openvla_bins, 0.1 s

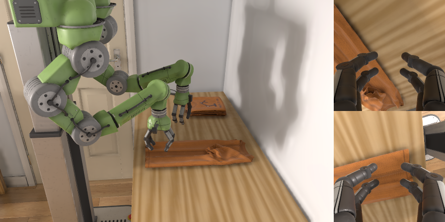R -30 146 1173, 0 89 46, -98 -8 16, 44, tips 18 -30 147, 18 30 146, -18 30 146, -18 -30 147. L 74 37 1374, 0 88 47, 45 -42 79, 44, tips 18 30 146, 18 -30 147, -18 -30 147, -18 30 147. Base. Camera 1554, 0 -89 -46

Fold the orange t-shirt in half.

127 129 128 128 127 128 90 128 128 128 128 128 128 128 128 128 128 128 128 126 132 125 128 136 132 90 128 128 128 128 128 128 128 128 128 128 128 128 128 128 128
